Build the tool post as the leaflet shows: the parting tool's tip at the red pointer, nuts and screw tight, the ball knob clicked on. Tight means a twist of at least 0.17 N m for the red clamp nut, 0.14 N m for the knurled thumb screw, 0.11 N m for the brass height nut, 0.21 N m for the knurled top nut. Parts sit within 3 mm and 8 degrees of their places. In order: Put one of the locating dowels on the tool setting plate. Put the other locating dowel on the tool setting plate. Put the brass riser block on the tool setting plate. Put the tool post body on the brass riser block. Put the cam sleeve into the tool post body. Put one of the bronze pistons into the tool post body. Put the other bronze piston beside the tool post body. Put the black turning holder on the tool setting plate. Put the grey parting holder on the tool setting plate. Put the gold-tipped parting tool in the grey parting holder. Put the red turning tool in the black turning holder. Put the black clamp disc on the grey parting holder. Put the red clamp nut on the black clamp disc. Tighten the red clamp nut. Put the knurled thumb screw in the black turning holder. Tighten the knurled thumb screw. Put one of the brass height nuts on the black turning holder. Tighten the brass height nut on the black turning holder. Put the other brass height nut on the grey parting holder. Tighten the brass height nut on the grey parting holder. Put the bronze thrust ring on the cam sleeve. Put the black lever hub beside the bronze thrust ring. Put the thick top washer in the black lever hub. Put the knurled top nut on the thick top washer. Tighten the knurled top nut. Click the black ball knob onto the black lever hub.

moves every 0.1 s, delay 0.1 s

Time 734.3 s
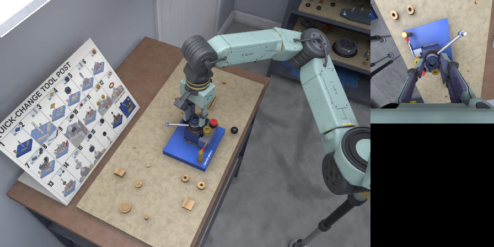C553 R509687400500600500418500557036e590650433

R500500500500445500500e502498500
R500500501500445500500e501499500
R500500500500445500500e499503501
R500500500500444500500e500500500
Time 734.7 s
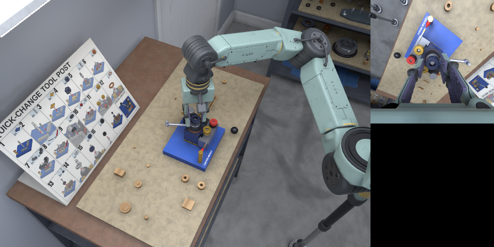C553 R509687400500600500403500478036e590649433

R500500500500443500500e500500500
R500500500500444500500e501499500
R499500500500445500500
R500500500500447500500e496510502
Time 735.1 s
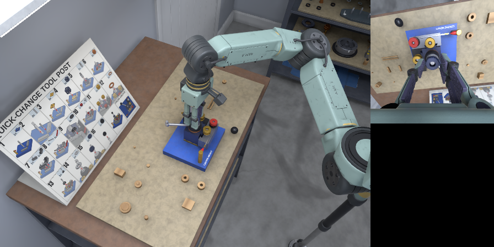C553 R509687400500600500452500412036e590650433

R500500500500457500500e501499500
R500500501500469500484e503494499
R500500500500483500500
hold
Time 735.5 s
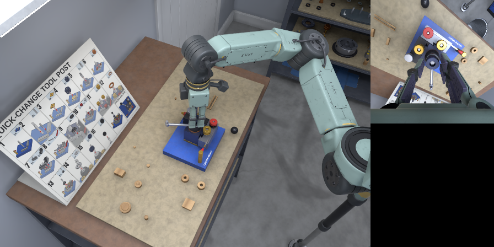C553 R509687400500600500516500401036e589651434

R500500500
hold
hold
hold
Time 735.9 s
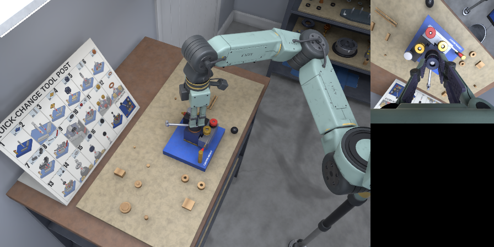C553 R509687400500600500521500402028e589651434

R500500500500500500490
R500500500500504500500
R500500500500524500500
R500500500500544500500
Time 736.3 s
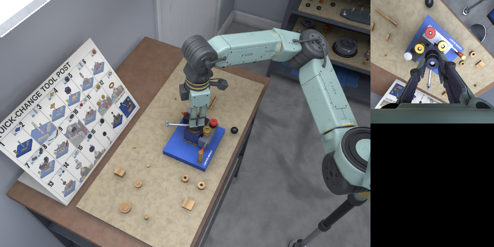C553 R509687400500600500519500402027e589651434

R500500500500553500500e508479494
R500500500500555500500
R500500500500556500500
R500500500500556500500e503492497
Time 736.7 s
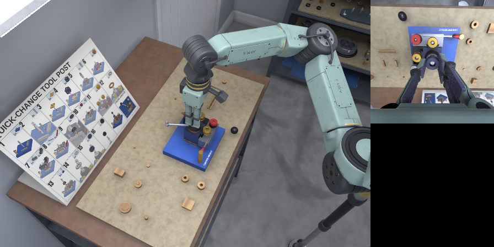C553 R509687400500600500448500415027e592643431

R500500500500556500500e499503501
R500500500500555500500e499501500
R500500500500555500500e499501500
R500500500500555500500e500499499
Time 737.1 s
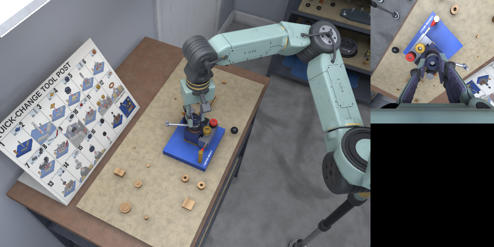C553 R509687400500600500401500483027e593641431

R500500500500554500500e498503501
R500500500500555500500
R500500500500557500500e499500500
R500500500500555500500e497502500
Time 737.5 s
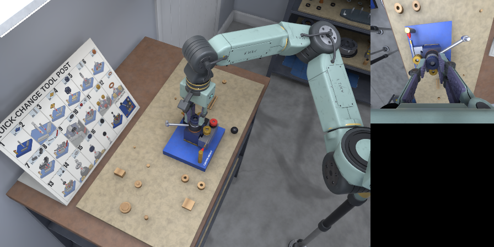C553 R509687400500600500428500570027e593641430

R500500500500556500500e497502500
R500500500500555500500e499499499
R500500500500556500500e499500500
R500500500500555500500e498502501
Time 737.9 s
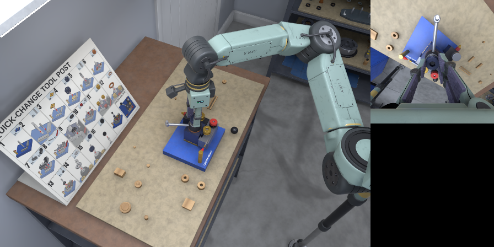C553 R509687400500600500494500600027e593641431

R500500500500555500500e499500500
R500500500500556500500e500499499
R500500500500556500500e501498499
R500500500500555500500e500499500
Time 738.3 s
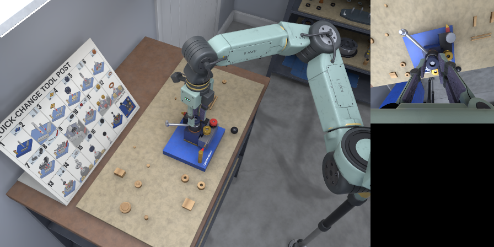C553 R509688400500600500570500571027e593641431

R500500500500555500500e500498499
R500500500500553500500e499503501
R500500500500543500500e499503501
R500500500500532500510
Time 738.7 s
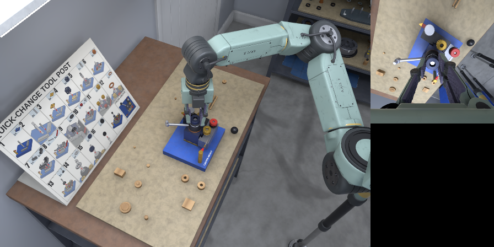C553 R509688400500600500600500497027e593641431

R500500500500517500509
hold
hold
hold
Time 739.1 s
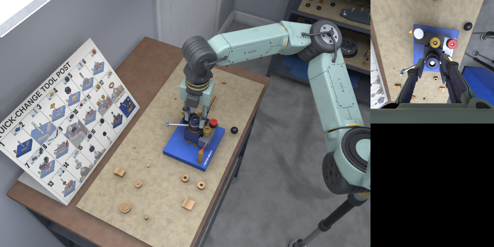C553 R509688400500600500595500467036e593640430

hold
R500500500500477500500
R500500500500454500500
R500500500500445500500
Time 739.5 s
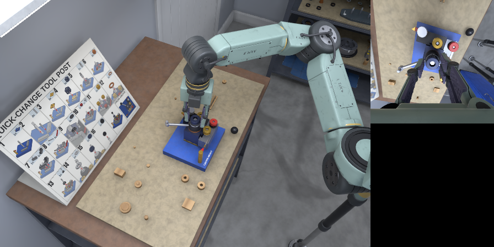C553 R509688400500600500600500490036e593641431

R500500500500444500500
R500500500500444500500
R500500500500444500500e497507502
R500500499500445500500e500497499
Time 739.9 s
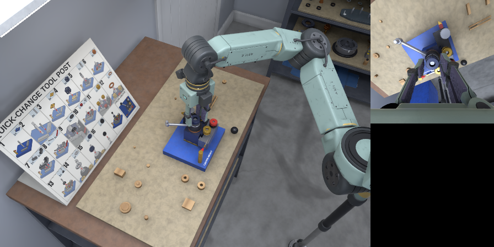C553 R509688400500600500573500568036e590650433

R501500499500445500500e501497499
R500500500500445500500e499501500
R500500501500444500500e500500500
R500500500500444500500e500500500
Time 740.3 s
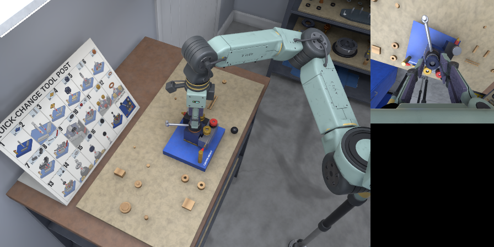C553 R509688400500600500487500599036e590649433

R501500500500445500500e501499500
R500500500500445500500
R500500500500445500500e500500500
R500501500500446500500e500500500
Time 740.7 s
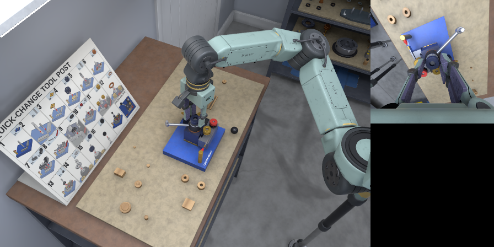C553 R509687400500600500424500565036e590651434

R501500501500445500500e502496499
R500500500500445500500e500500500
R500500500500445500500e501497499
R499500500500444500500
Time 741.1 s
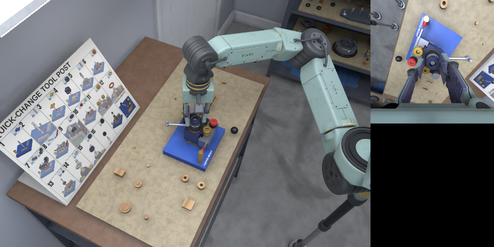C553 R509688400500600500401500488036e590650433

R500500501500445500500e499501500
R500500500500444500500e500499500
R500500500500444500500e501497499
R499500500500445500500e500500500
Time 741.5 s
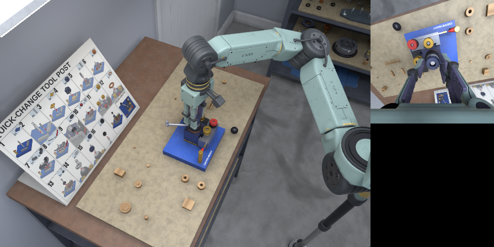C553 R509687400500600500443500418036e590650433

R500500500500446500500
R500500500500456500500
R500501500500468500484
R500500500500484500500
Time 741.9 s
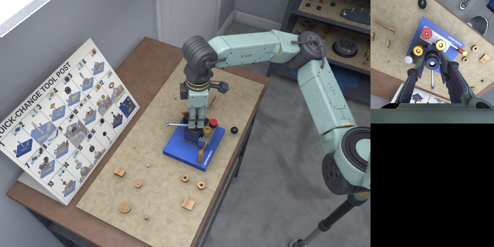C553 R509688400500600500512500401036e589653434

R500500500500495500500
hold
hold
hold
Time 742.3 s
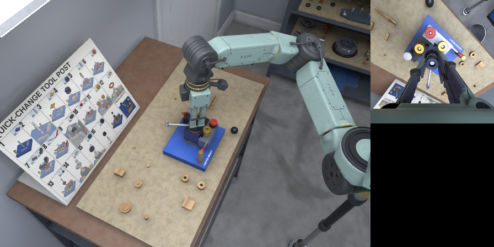C553 R509688400500600500521500402028e588655434

hold
R500500501500501500490
R500500501500504500500
R500500500501523500500
